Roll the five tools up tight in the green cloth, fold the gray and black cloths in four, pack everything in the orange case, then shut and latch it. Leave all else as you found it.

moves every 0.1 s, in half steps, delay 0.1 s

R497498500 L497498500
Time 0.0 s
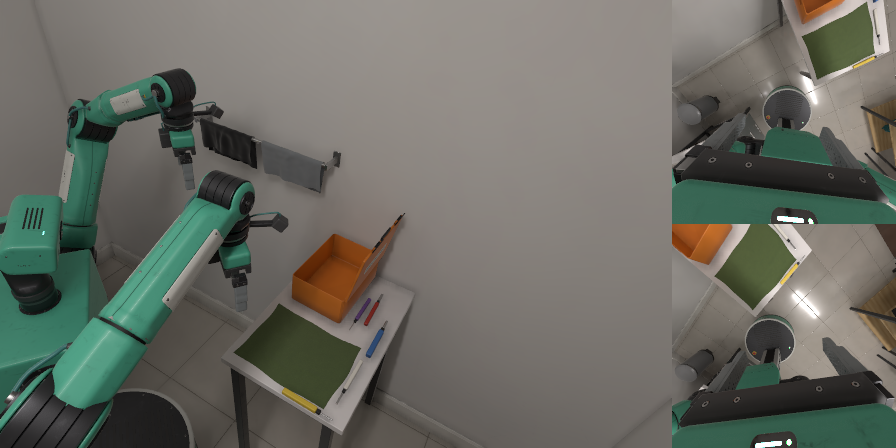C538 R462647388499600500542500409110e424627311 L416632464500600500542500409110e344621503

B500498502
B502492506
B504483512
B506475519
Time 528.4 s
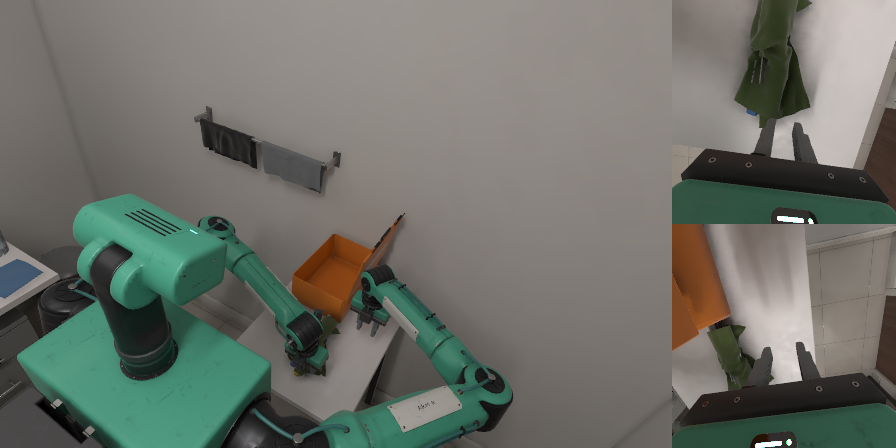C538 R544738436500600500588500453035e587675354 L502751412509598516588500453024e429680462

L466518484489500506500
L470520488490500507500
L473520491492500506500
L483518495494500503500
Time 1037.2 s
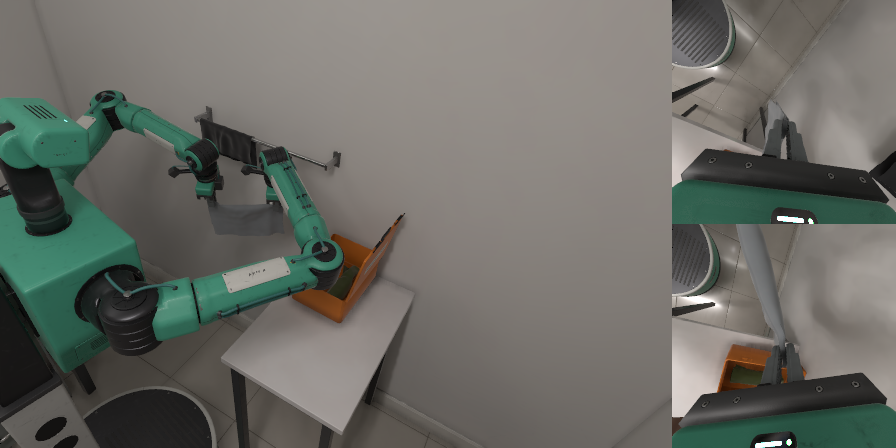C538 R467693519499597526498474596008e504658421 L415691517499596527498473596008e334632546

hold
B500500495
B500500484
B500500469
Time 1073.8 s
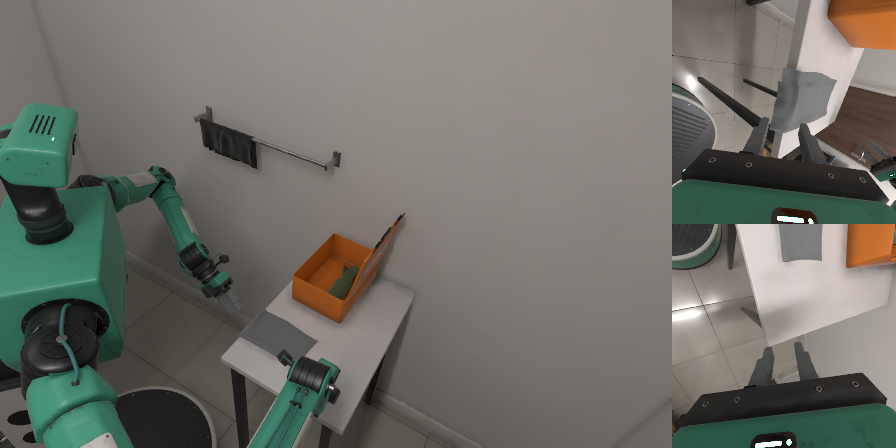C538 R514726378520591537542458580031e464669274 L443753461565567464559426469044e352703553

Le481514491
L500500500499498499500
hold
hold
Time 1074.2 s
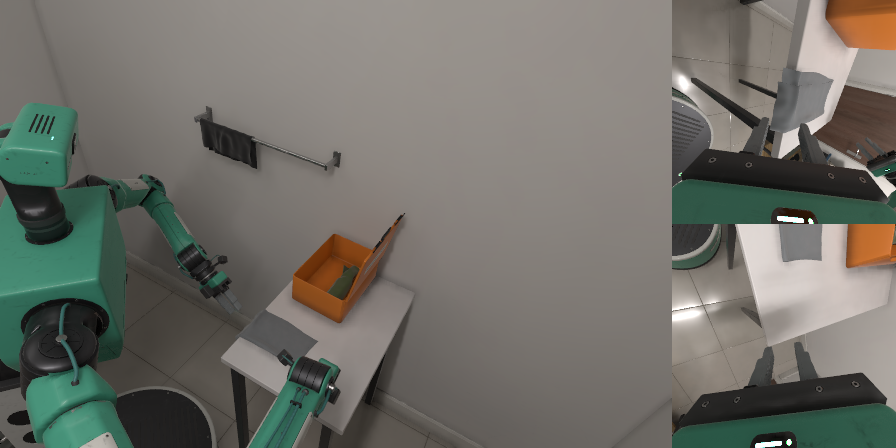C538 R515726378520591537542458580031e464668274 L443754461568564464557423469044e345708550

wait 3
L499498499
hold
hold
L506506497497500492503e471534478
L511514494491500483500e440566453
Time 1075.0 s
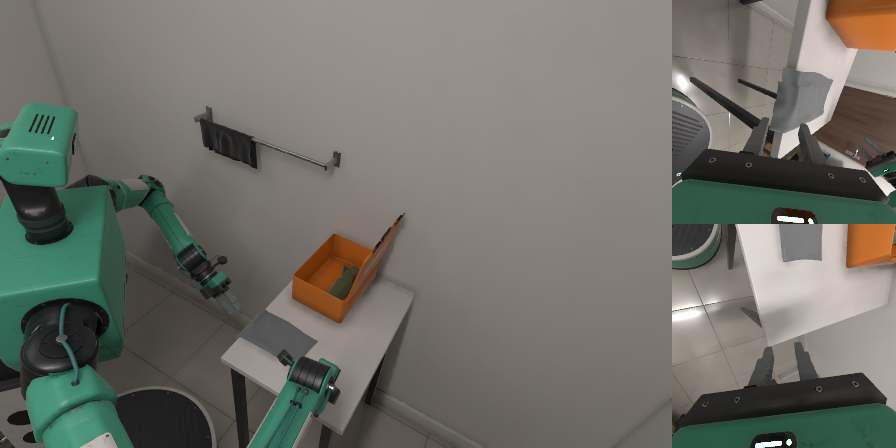C538 R515726378520591537542458580031e464668274 L443754461568563464556423470044e345709550

L511518494488500480500e432570443
L513516495490500479500e441558443
L514518497490500479500e452548449
L514518497490498479503e462540453
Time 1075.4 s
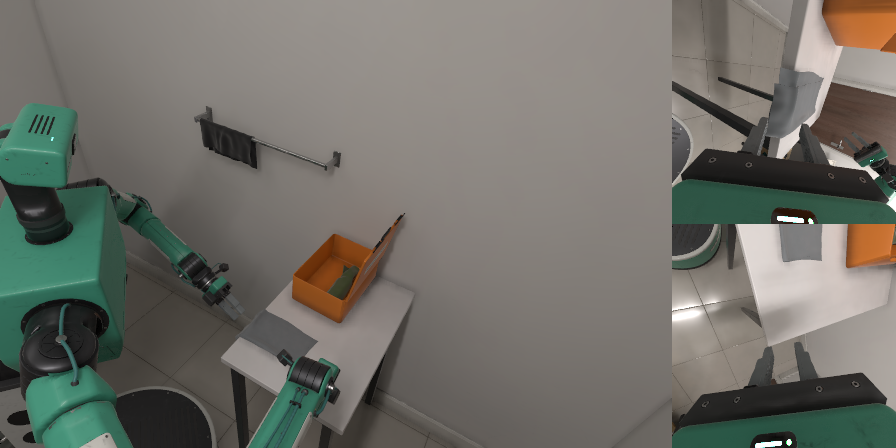C538 R514726378520591537542458580031e464668274 L446758460576550459544413476047e332722539

L513518495490498479500e471536458
L513518495490500482500e479530461
L508512497493500487500e487520473
Le496508490
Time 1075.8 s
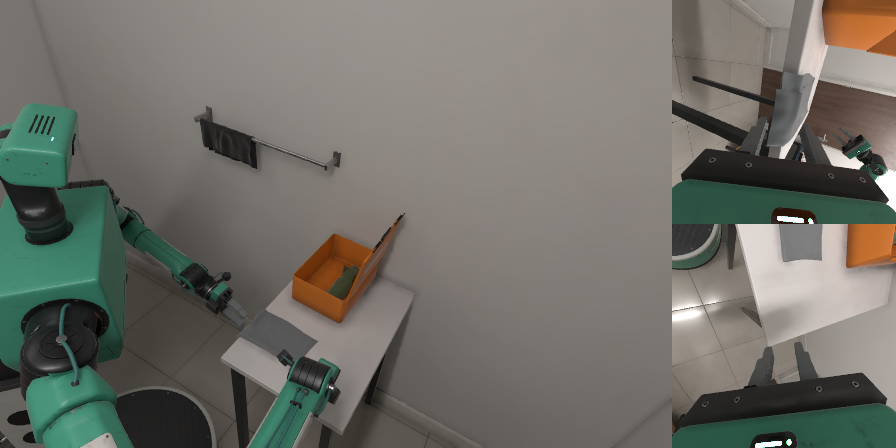C538 R515726378520591537542458580031e464669274 L449762459582536456531407483050e325730530

hold
hold
L501502499500498500503
L504504498500498500505
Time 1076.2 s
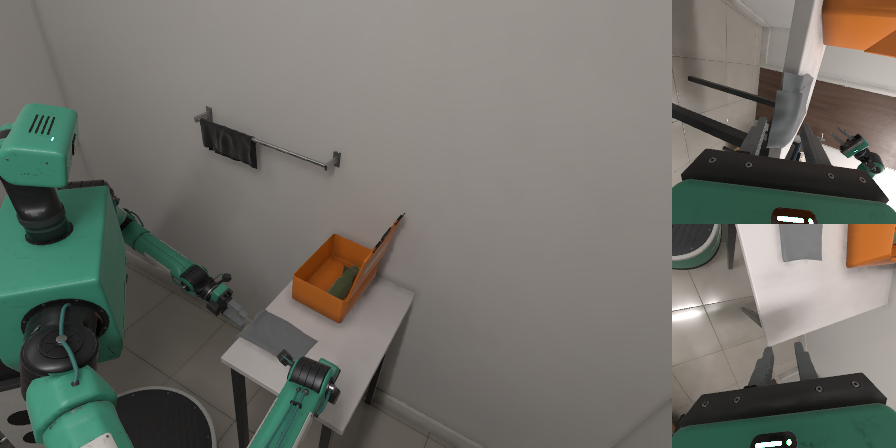C538 R515726378520591537542458580031e464669274 L450763459583535456530406483050e324731528

L506504497
L506504494e504512487
L508504494e504516482
L510504493
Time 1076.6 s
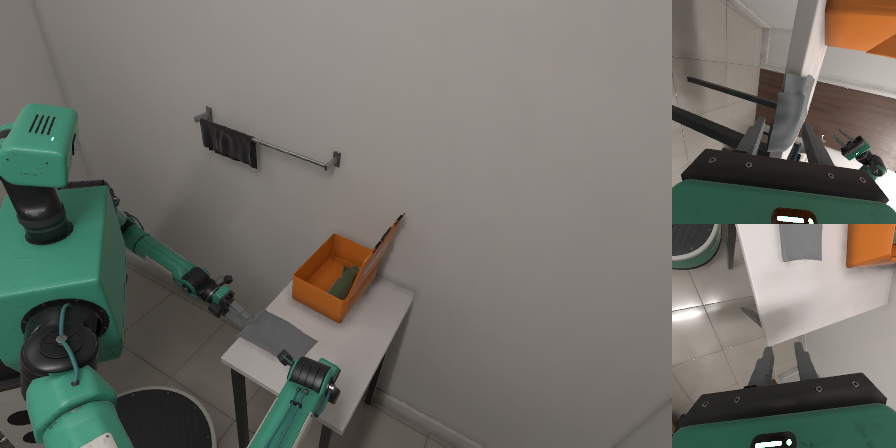C538 R515726378520591537542458580031e464668274 L451764458583535456531406484055e325733526

L513504493
L513504493
L513502493e510516484
L510502493500500500495e505516480
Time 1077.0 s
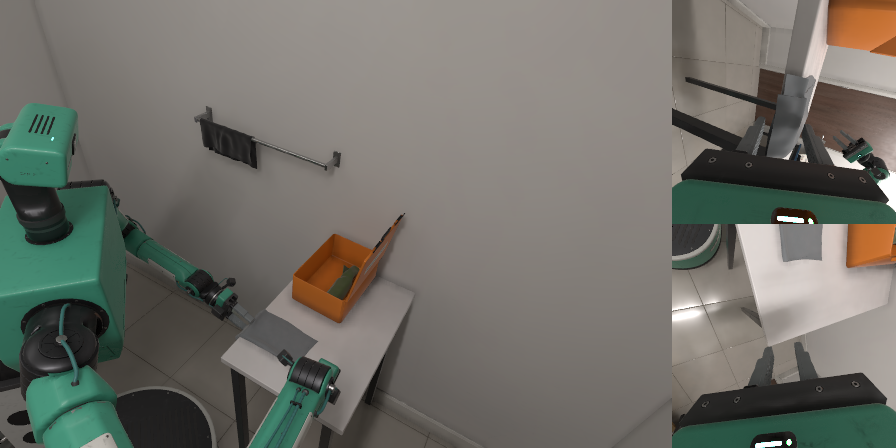C538 R515726378520591537542458580031e464668274 L455765456583535456531406484055e327736523

L504498496e501510487
L499492501e497504494
L496490502499500499495e494504494
L496492502
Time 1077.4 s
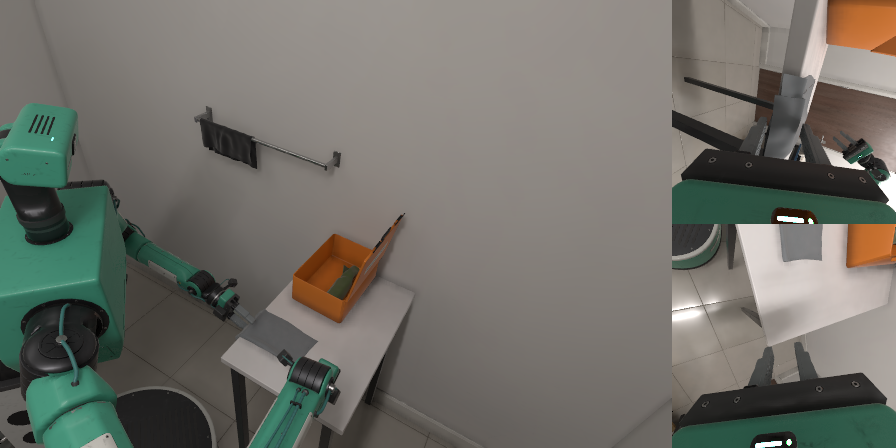C538 R515726378520591537542458580031e464668274 L456765455583535456531406484045e327738520

L494492503501500499495
L493492504e493502493
L494492503500500500495e490504490
L493494502e494504492
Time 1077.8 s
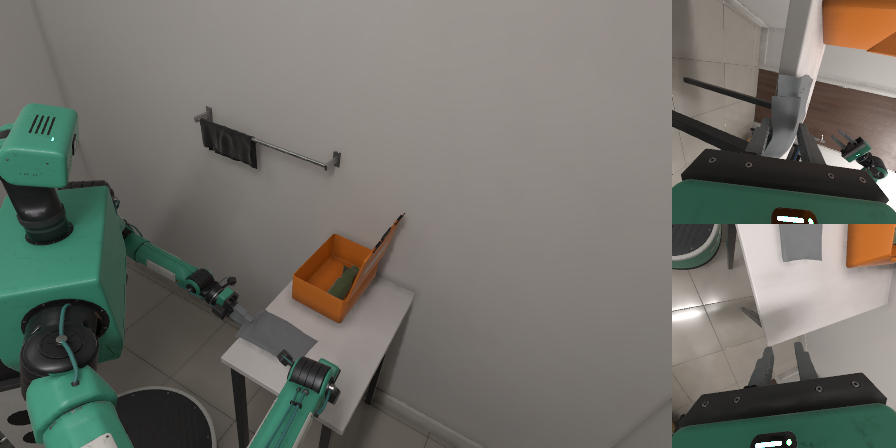C538 R515726378520591537542458580031e464669274 L455763456583534456530406484035e325738519

L496494502500500500495e496502493
Le497504492
L499494501500500500495
hold
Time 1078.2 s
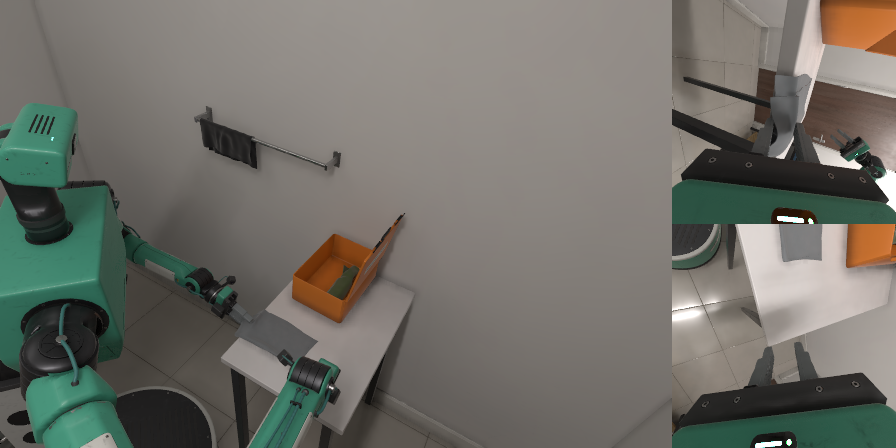C538 R515726378520591537542458580031e464668274 L454762456583534456530406484025e324739517

L499496501500500500495e497506492
Le496506490
L499498499499500499495
hold
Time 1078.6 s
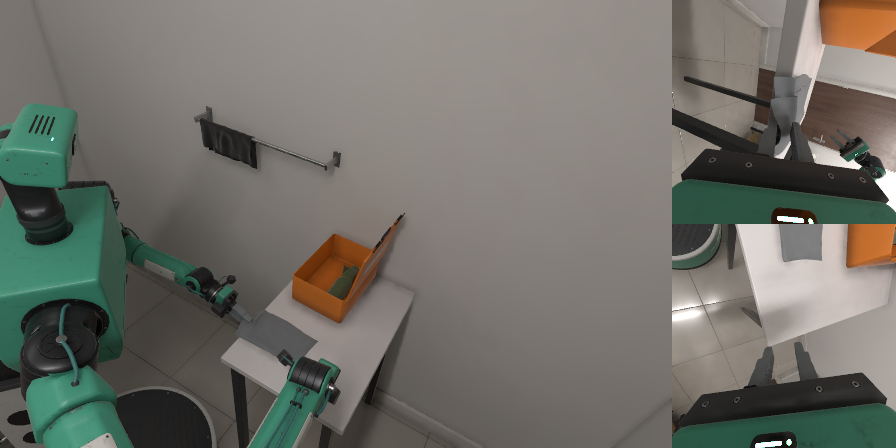C538 R515726378520591537542458580031e464669274 L454762456583534456530406484015e323740516

L500500500500500500495
hold
L497498500500498500497
hold
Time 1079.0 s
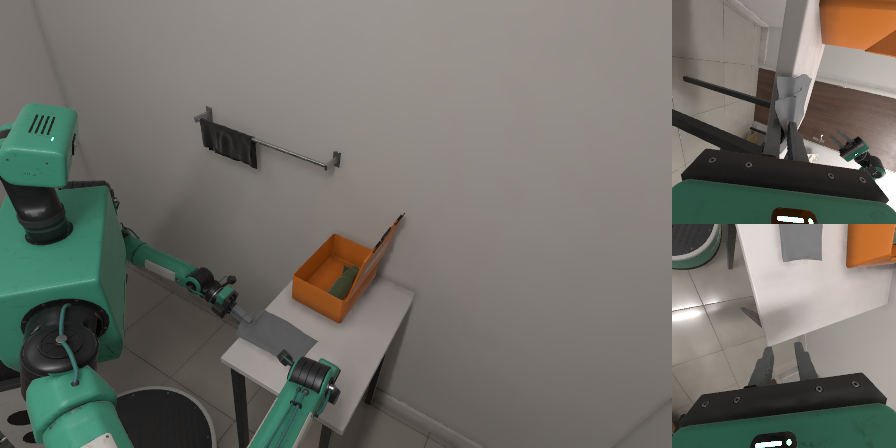C538 R515726378520591537542458580031e464669274 L455762456583534456530406484004e323740516

L497498500500500500504
hold
L499500501500500500497
hold
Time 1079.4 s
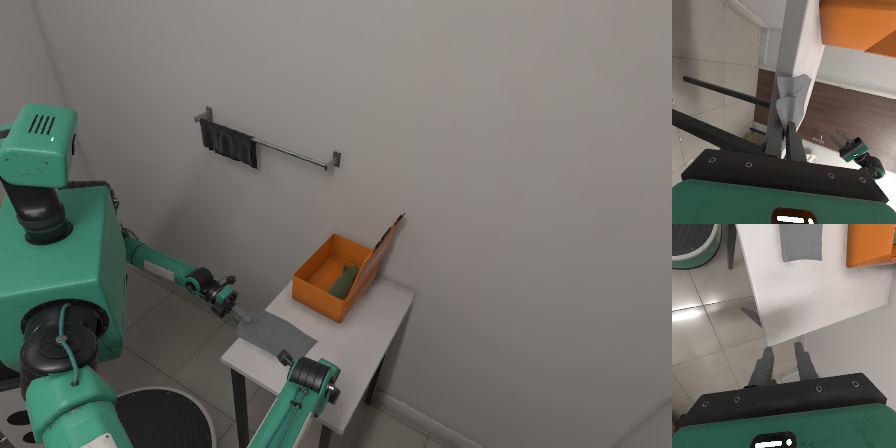C538 R515726378520591537542458580031e464669274 L454762456583534456531406484004e323740515

L499500499
hold
hold
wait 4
L504482498506502508500
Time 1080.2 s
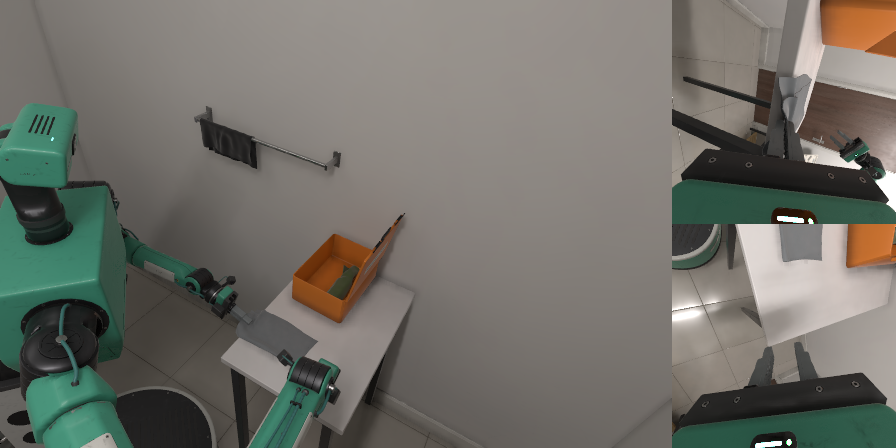C538 R515726378520591537542458580031e464669274 L454762456583534456531406484003e323740515

L510464496512502520500
L511458494513502524500
L510460493513500524500
L514462491513500524500
